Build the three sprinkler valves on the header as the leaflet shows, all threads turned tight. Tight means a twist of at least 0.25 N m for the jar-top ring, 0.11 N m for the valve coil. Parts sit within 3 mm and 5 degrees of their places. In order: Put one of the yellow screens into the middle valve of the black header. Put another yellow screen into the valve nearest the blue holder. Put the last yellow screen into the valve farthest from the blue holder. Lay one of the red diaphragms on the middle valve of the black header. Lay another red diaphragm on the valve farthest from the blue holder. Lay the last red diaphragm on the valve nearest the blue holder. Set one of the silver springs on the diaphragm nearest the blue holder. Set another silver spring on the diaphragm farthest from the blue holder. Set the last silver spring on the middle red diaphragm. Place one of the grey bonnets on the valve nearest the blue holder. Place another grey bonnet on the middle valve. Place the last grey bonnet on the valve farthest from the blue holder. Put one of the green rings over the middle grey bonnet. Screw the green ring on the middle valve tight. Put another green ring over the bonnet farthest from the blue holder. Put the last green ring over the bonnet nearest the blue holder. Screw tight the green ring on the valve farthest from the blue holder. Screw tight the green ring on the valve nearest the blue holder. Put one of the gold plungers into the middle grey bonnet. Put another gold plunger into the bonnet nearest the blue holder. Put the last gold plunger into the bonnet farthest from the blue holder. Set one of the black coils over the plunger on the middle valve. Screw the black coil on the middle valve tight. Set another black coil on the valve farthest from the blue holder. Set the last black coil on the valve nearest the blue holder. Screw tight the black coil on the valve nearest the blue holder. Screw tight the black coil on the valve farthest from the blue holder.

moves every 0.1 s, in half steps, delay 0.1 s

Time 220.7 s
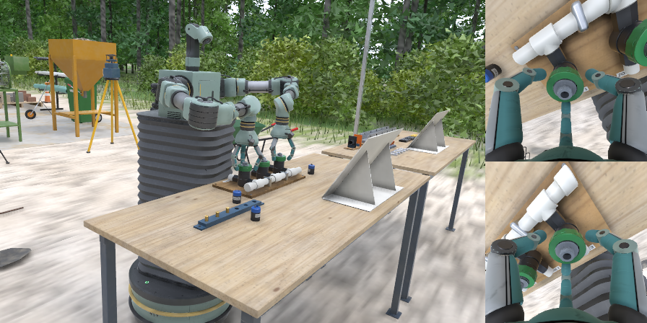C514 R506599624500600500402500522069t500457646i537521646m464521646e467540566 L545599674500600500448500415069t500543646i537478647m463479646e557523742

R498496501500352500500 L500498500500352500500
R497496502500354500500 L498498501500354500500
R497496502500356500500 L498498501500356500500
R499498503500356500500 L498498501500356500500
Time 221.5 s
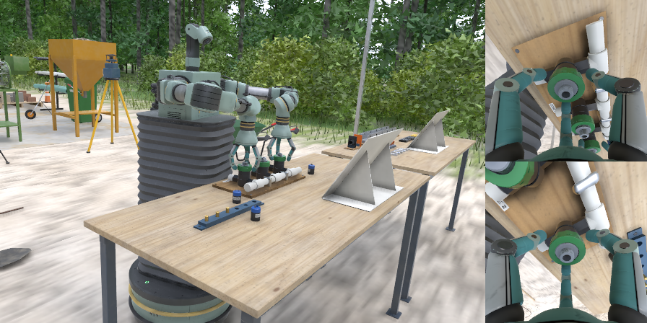C514 R506599624500600500497500400069t500457646i537521646m464521646e468526566 L546599674500600499594500466070t500543647i537478647m463479646e557536744

R498496501500352500500 L498498501500352500500
R498496501500352500500 L498498501500352500500
R498496501500352500500t500503500i497499500m502499500 L498498501500352500500t500496500i497502500m503502500
R498498501500362500500t500505500i496498500m504498500 L498498504500362500500t500495500i496503500m504502500
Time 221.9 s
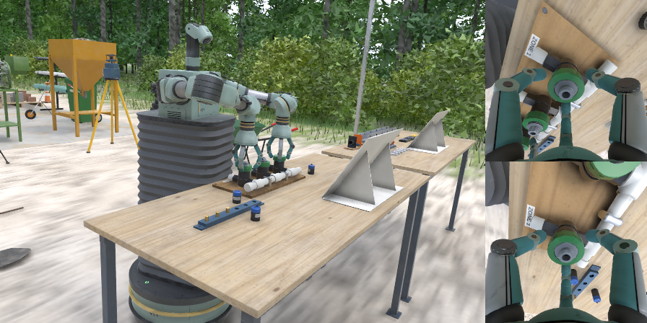C514 R506599624500600500576500435069t500457646i537521646m464521646e469520567 L546599674500600500586500552070t500543647i537478647m463479646e556545744

R498498501500376500500i496498500 L498498504500376500500t500494500i496503500m504502500
R498498501500416500500t500505500i496498500m504498500 L497498502500416500500t500494500i496502500m504502500
R498498501500456500500t500505500i496498500m503498500 L498498501500456500500i496502500m504503500
Ri496498500m503498500 Lt500499500i499500500m501501500
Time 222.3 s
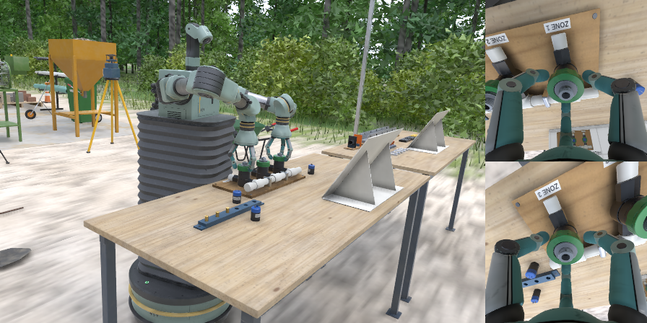C514 R506599624500600500600500504060t500462646i533519646m467519646e470515569 L546599674500600500527500596059t500536647i533481647m467481646e555551743

Rt500504499i495497499m506497499 Lt500492497i491505497m509506497
Rt500516495i481489493m520489493 Lt500484495i482510494m518511494
Rt500526490i470483485m531482485 Lt500482494i479512492m521513492
Rt500524491i473485487m528483487 Li481511493m519512493
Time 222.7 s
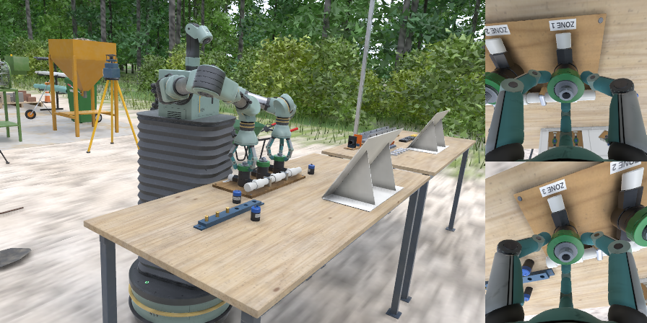C514 R506599623500600500599500510054t500465646i529517646m470518646e470514569 L546599674500600500521500598053t500534646i530483646m470482646e555552743

R499496503500518500500t500520493i478488490m524486490 L498498501500518500500t500486495i484510494m517511494
R499496503500554500500t500517494i481489492m521487491 L498498501500554500500t500487496i485509495m515510495
R499496503500592500500t500516495i482490493m519487492 L498498501500594500500t500488496i486508495m515509495
R499496503500624500500t500515495i483491493m518488493 L498498501500624500500i487508495m514509495
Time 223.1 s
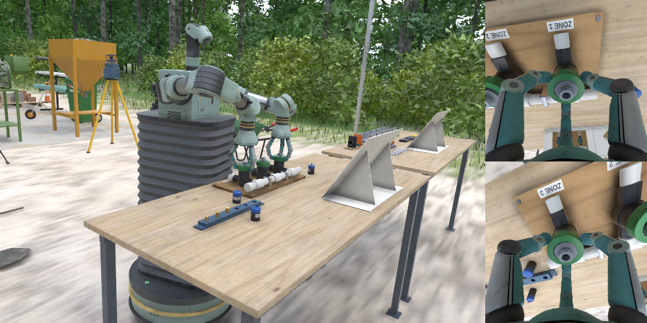C514 R506599623500600500600500499052t500465646i528516646m470518646e470515568 L546599674500600500532500595053t500534646i529483646m470482646e555551743

R499498503500640500500i484492494 L498498501500640500500
R498498504500646500500m517488493 L498498501500646500500t500487496m515509495
R498498504500648500500t500514496m517488494 L498498501500648500500t500486496i486509495
R498496504500648500500 L497498499498648501500
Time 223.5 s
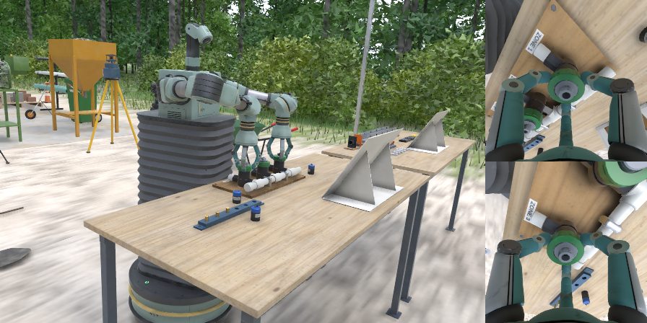C514 R506599623500600500570500429053t500465646i528516646m470518646e469521567 L546599674500600500590500545053t500534646i529483646m470483646e556543744

R498496504500648500500m518488493 L496498500498648501500i485509495m516510495e503466498
R498498504500648500500 L496498500498648501500i485508495
R498498504500648500500t500513496i485491494m517487493 L496498500500648500500m515510495
R498498504500650500500 L496498500500650500500m514510495
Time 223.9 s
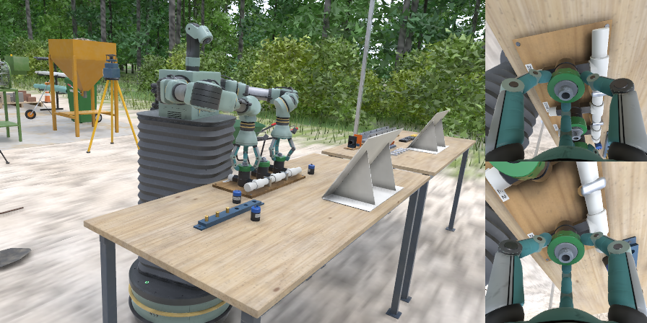C514 R506599623500600500489500401053t500466646i528517646m470519646e468527566 L546599674500600500591500459053t500534646i530484646m470482646e557536744

R498498504500650500500t500512497m515487494 L496498500500650500500
R499498506500648500500 L495498503498650501500
R499496506500648500500 L495498503498648501500
R499498506500648500500 L495498503498648501500
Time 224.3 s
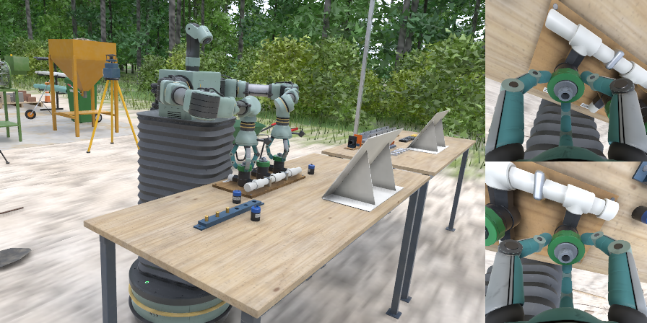C514 R506599623500600500416500447053t500466646i529517646m470519646e467534566 L546599674500600500524500403053t500534646i530483646m470482646e557529743

R499498506499648498500t500511496i485492495 L495498503500648500500t500487496i486508495m513509495
R499498506499648498500i485493495m513487494 L495498503500650500500
R499498506500648500500t500510497m513487495 L496498505500650500500
R502496506500650500500t500512496i483493494m514486494 L496498505500650500500m513510495
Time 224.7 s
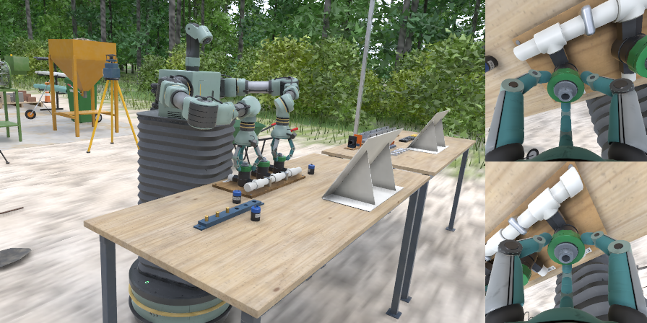C514 R506599623500600500405500532053t500466646i530517646m471519646e466542566 L546599674500600500440500420053t500534646i530483646m470482646e557522741

R502496506500650500500t500514495i482492493m516486493 L496498505500648500500i486509495m514510495
R502496506499648498500t500515495i481491493m517485493e500552512 L496498505500648500500
R500496504499636498500t500508498i489495497m509492497 L498498504500636500500t500493498i492505498m508506498
R500496504499612498500t500501500i499500500m501499500 L498498504500612500500t500499500i499501500m501501500
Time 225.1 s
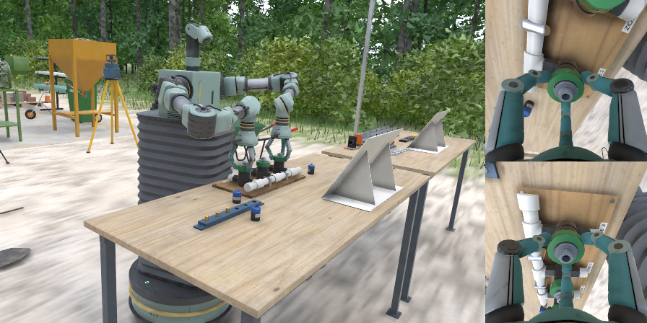C514 R505600623500600500466500594053t500465646i529517646m471518646e465550567 L546599674500600500400500497053t500534646i530483646m470482646e556517740

R502496503500566500500t500499500i501501500m499501500e502510503 L498498504500566500500t500501500i501499500m499500500
R502498503500506500500t500498500i502502500m498501500 L498498504501508502500t500503500i502499500m498499500
R501498502500448500500t500497500i503502500m496502500 L498498504501448502500t500504500i503499500m497499500
R499498503500400500500t500495500i505504500m495502500 L499498503500400500500t500506500i505498500m495497500
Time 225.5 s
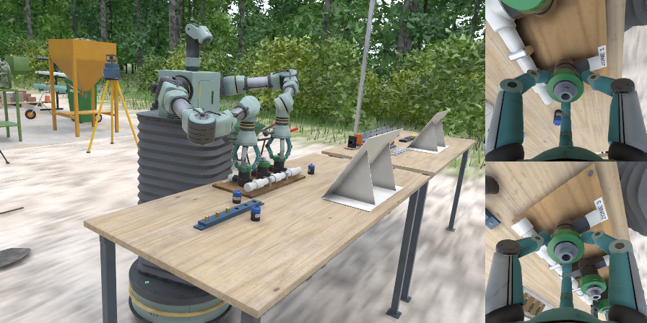C514 R506599623500600500512500599057t500463646i532517646m469519646e465553568 L545599674500600500410500543057t500536646i532481646m468481646e556514739

R499496503500370500500t500495500m495502500 L499498503500370500500t500505500i505498500
R499496503500356500500t500497500 L498498501500356500500t500504500i503498500e505536508
R499496503500352500500 L498498501500352500500
R499498503500352500500 L498498501500352500500m499500500
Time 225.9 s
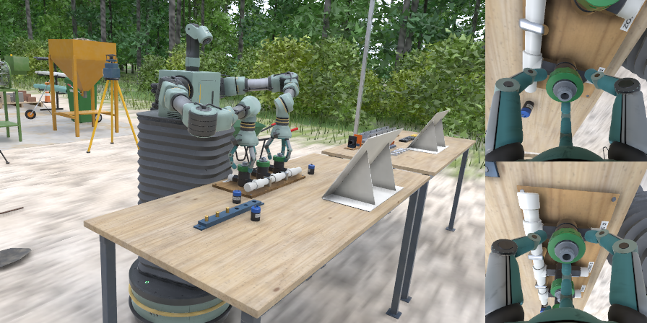C514 R506599623500600500447500585068t500458646i536521646m464521646e466546567 L545599674500600500403500476068t500542646i537479646m464479646e556518740

R497498502500352500500 L498496501499352498500
R497498502500352500500 L498498501499352498500
R497496502500352500500 L498498501500350500500
R498496501500352500500 L498498501500350500500
